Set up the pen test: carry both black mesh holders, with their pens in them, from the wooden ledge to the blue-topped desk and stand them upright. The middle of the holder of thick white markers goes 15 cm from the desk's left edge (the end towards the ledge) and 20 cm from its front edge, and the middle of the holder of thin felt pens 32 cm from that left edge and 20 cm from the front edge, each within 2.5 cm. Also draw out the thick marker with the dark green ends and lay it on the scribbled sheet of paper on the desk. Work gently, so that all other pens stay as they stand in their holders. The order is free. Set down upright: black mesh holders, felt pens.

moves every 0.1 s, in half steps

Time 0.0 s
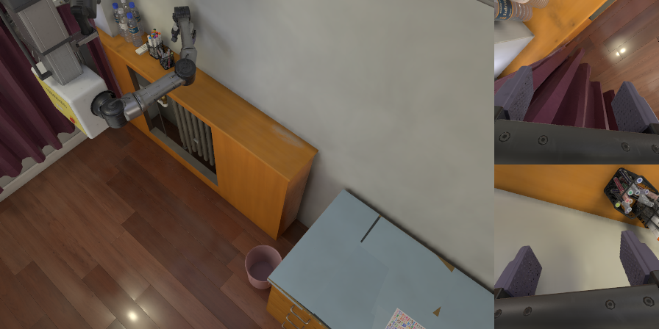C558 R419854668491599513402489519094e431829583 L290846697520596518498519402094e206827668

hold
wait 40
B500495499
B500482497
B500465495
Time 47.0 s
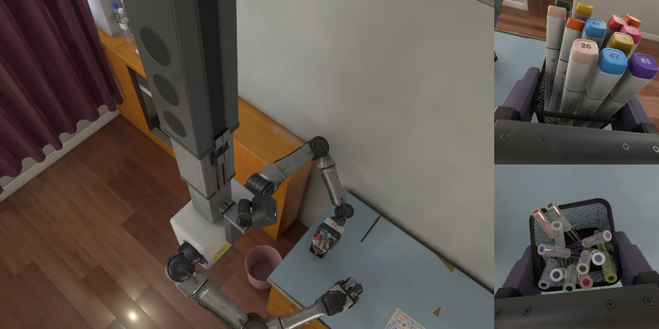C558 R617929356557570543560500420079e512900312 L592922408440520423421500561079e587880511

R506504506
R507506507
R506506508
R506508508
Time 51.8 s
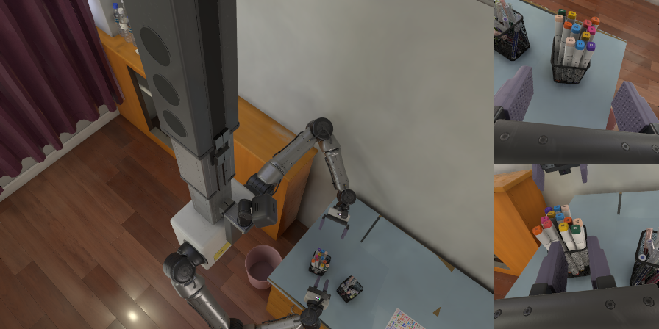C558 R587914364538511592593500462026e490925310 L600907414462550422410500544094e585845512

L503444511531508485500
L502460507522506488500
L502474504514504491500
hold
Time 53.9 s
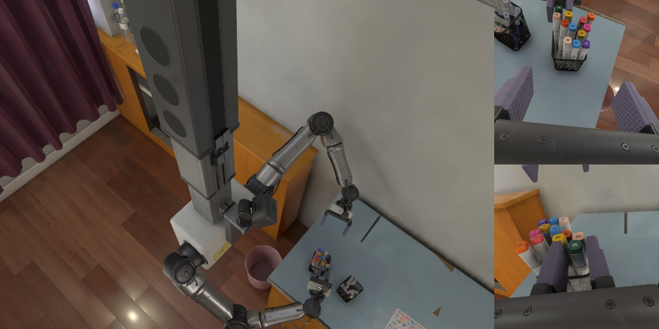C558 R592919378538493592593499462020e494932325 L600899415464564432412500547094e582827507

hold
hold
hold
R500500500500500500495
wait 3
R500498500
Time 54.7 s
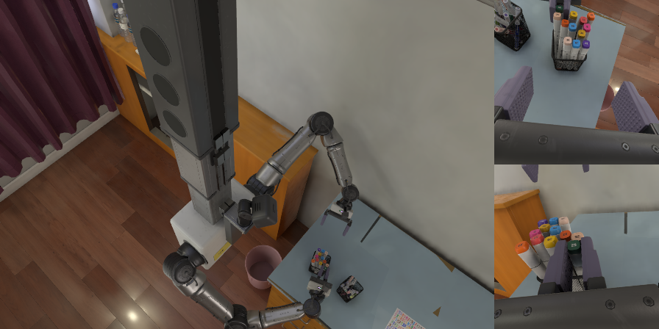C558 R592919378538493592593499462014e494932325 L600899415464564432412500547094e582827507

R499492499
R498482496
R496464490
R494450486
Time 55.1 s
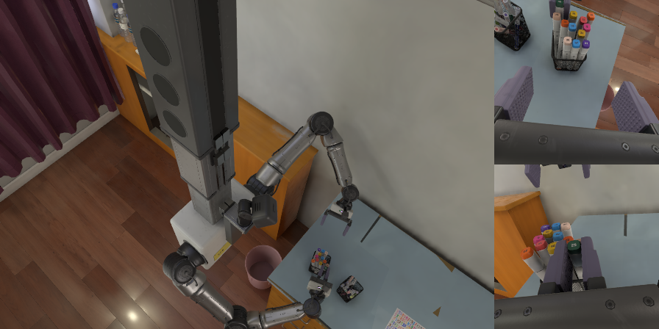C558 R592915378538493592593499462014e494931323 L600899415464564432412500547094e582827507

R494442483
R495438485
R494436486
R493436485
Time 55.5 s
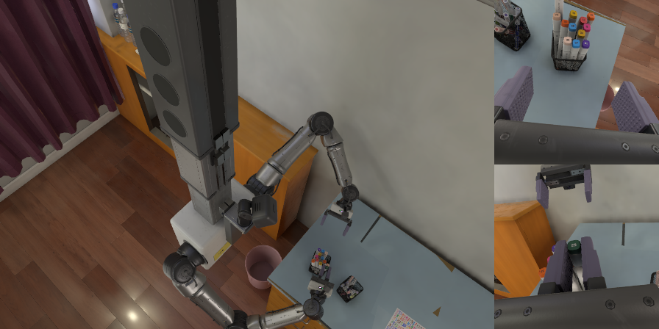C558 R590902374538493592593499462014e495927318 L600899415464564432412500547094e582827507

R491436483
R493438485499500501500
R492450482489500506500
R494464480478500509500
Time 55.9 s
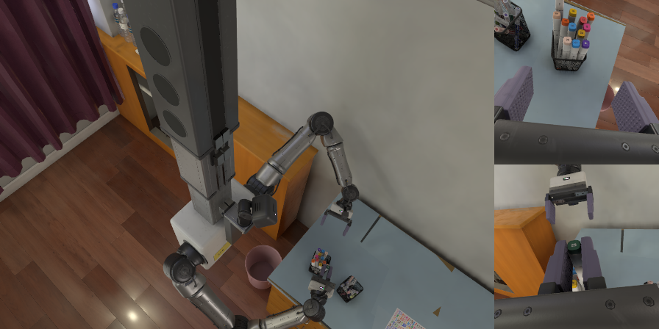C558 R589890371538497592593499462014e497920311 L600899415464564432412500547094e582827507

R492478479469500512500
R491490480466500515500
R492496482465500516500
R492496482464500515500
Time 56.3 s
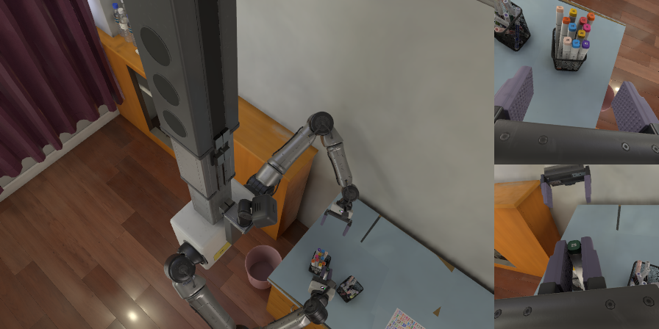C558 R587887367537519591593500462014e498906300 L600899415464564432412500547094e582827507

R492494482465500514500
R492494482468500514500
R494494483473500511500
R495496487479500508500
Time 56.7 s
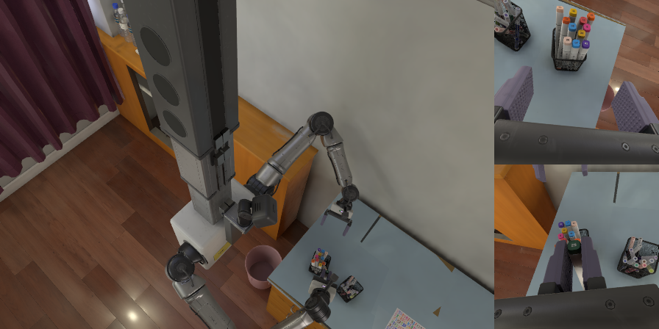C558 R585885363534546582592500462014e500893294 L600899415464564432412500547094e582827507

R496498493486500506500
R498498496492500506500
hold
hold
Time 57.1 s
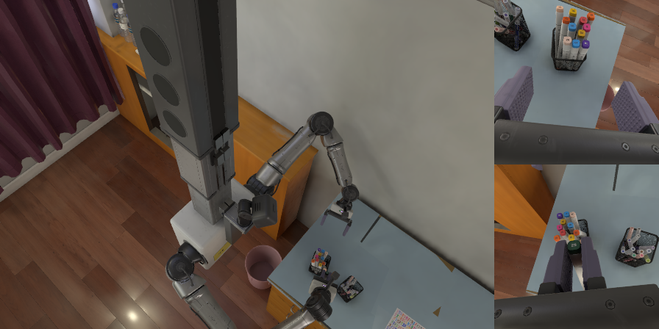C558 R585885362532553578592501462014e501889293 L600899415464564432412500547094e582827507

hold
B503500503
B512500512
B524500526
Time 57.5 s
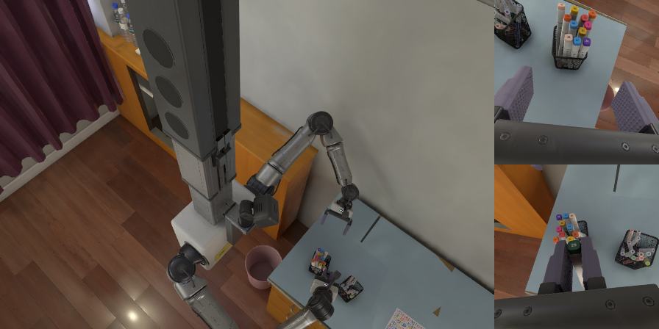C558 R588885363530553579593501464014e504889292 L601900417465564431411500545094e582827507

B537500540
B548499550
B557497559
B563494565
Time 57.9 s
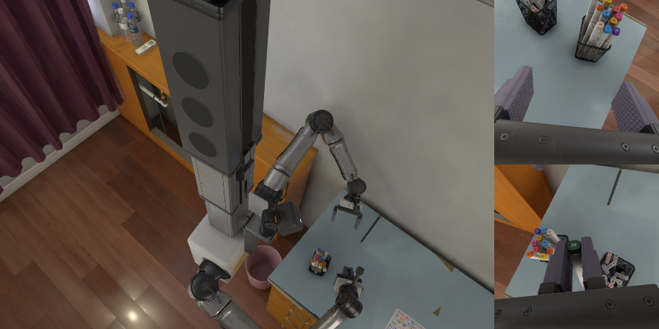C558 R610885367517553583598501479014e534889286 L615899422477564427405500531094e582827509

B564490567
B562487566
L497502500501500501500 B558486562
R497500500 B551485556
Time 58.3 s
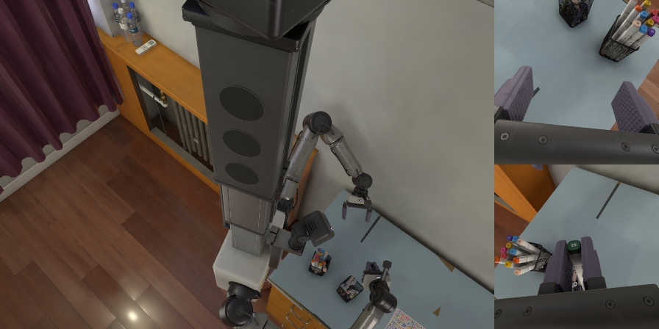C558 R633885372502553585600501498014e575889279 L628899428491564424401500512094e579827507

B541486546
L497500500 B530489534
B518492521
hold
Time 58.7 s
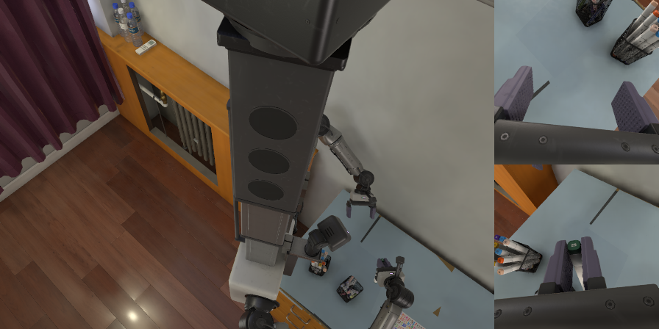C558 R643885375494553585600500507014e596889277 L633899430498564423400500503094e576827504

hold
hold
hold
hold
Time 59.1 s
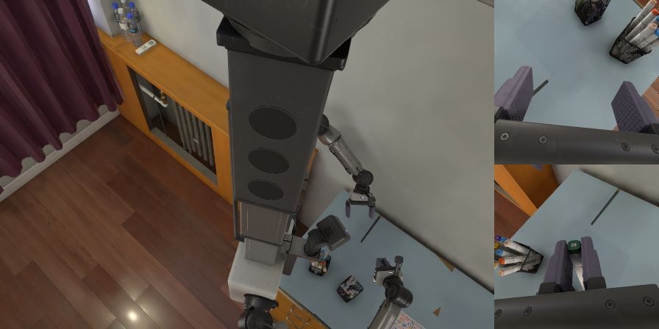C558 R642885375494553585600501507014e596889277 L632899430497564424400500504094e576826505

hold
hold
hold
hold
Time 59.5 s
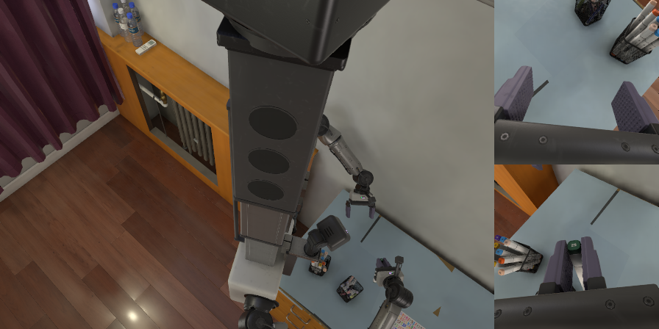C558 R642885375494553585600501507014e596889277 L632899430497564424400500504094e576826505

hold
R504504493497500500500
R512512484492498500500
R523522470483498498500
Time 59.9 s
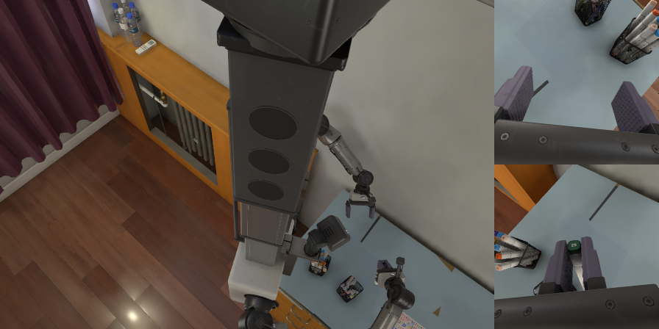C558 R644887373493556582600501507014e597888277 L632899430497564424400500504094e576826505

R530532457476498496500
R538542442469496498500
R545550435465496497500
R548554432462496497500
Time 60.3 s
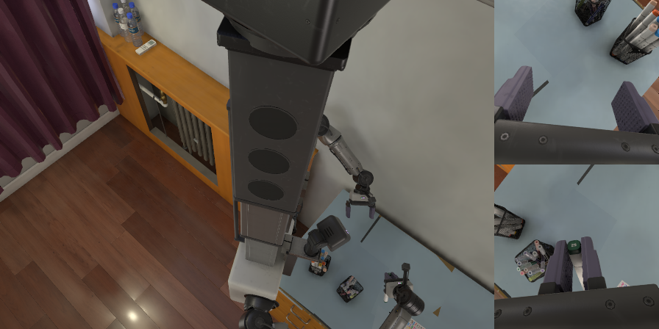C558 R652896361493574567600500510014e598883276 L632899430497564424400500504094e576826505

R549554431462496497500
R548554432463496495500
R546556434462496494500
R546558434462494494500
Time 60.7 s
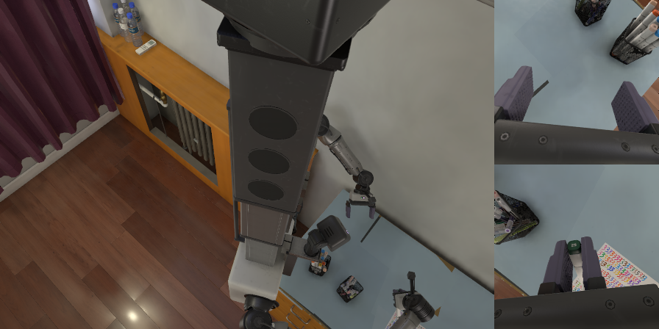C558 R662908346494589544599500513014e600878277 L632899430497564423400500504094e576826505

R546558434462494494500
R546562434462496494500
R547564437462496494500
R545570435462496494500
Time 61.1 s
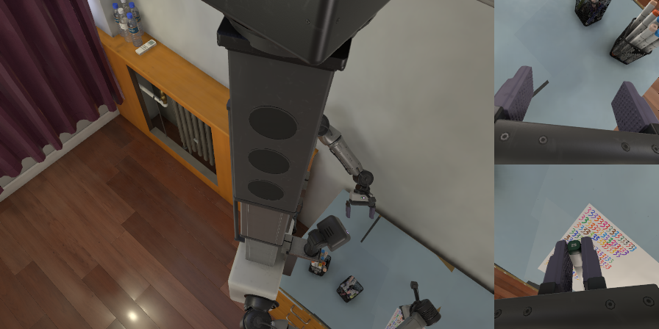C558 R672921332496598518599501517014e602875284 L632899430497564424400500504094e576826505

R544574439463496492500
R541580442464496491500
R537584447464498491500
R530582460470498494500
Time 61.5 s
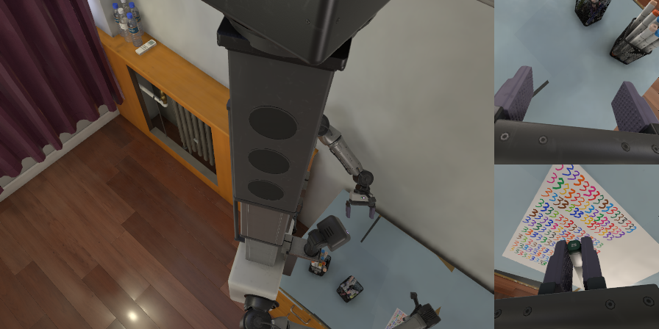C558 R680938320501600493598500519014e604878294 L632899430497564424400500504094e576826504

R521572473477498495500
R512556484484498496500
R507542493490498496500
R503528497494500497500
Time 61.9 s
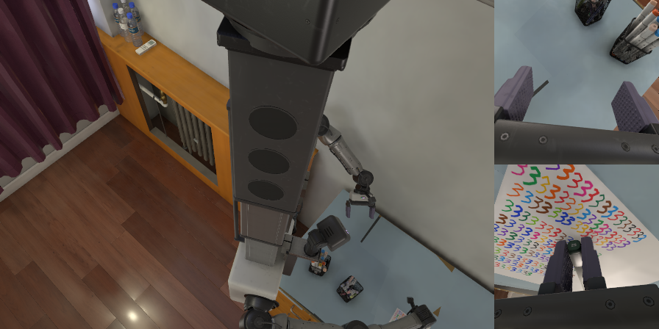C558 R683949317504598482598500520014e604884304 L632899430497564424400500504094e576826504

R501518499
R501512499497500500500
R501506501499500499522
hold
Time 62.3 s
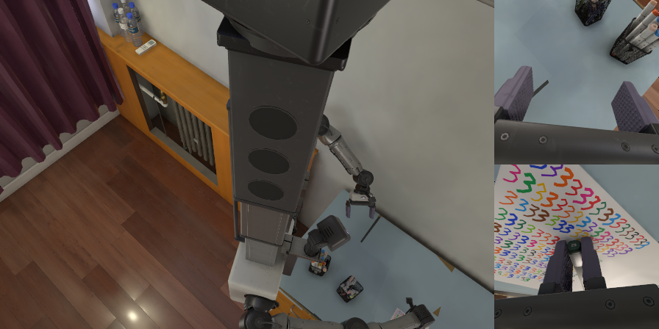C558 R683951317504598481598500520014e604886307 L632899430497564424400500504094e576826504

R500500500500500500500
hold
hold
R500502500
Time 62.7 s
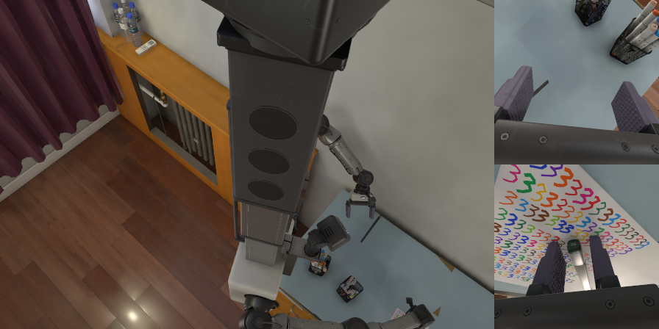C558 R683951317504598481598500520031e604886307 L632899430497564424400500504094e576826505

hold
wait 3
R500498500
R500486500
R497470500501500501500
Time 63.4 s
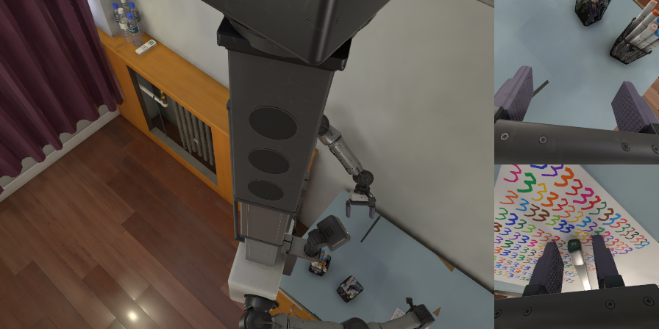C558 R683951317504598481598500520036e604885306 L632899430497564424400500504094e576826505

R490446504507500501500
R479428508513500501500
R468420511518500504500
R458424515524500506500
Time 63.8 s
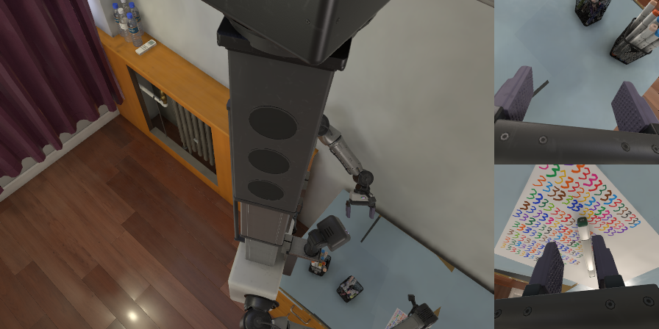C558 R680939318503599487598499520036e604878291 L632899430497564423400500504094e576826505

R452430521530500506500
R451438522530500506500
R462454517524500506500
R476472510516500504500
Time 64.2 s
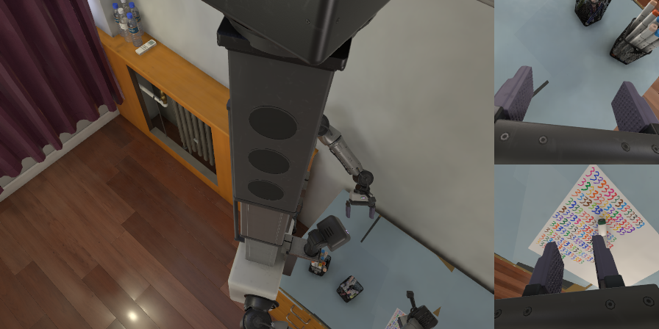C558 R670924322499600508598499520036e600875277 L632899430497564423400500504094e576826505

R487488507509500503500
hold
hold
hold
